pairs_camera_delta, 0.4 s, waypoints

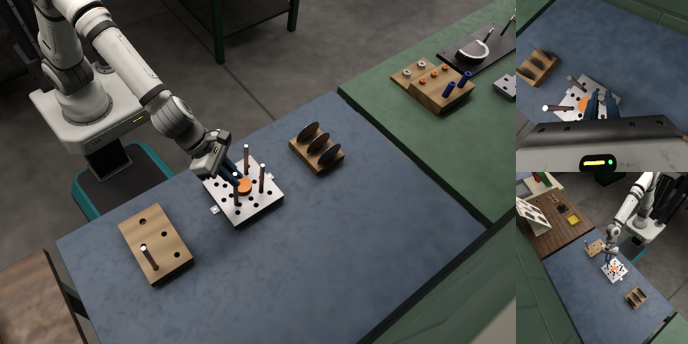R -55 16 914, 56 58 59, -28 81 -52, 12. Base. Camera 960, 2 -54 -84

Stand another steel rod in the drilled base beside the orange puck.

position x=+7 y=-3 z=+4 rotation rx=+0.0 ry=-0.4 rz=-0.7 grip=-12 | base forward=+0 left=+0 turn_left=+0.0
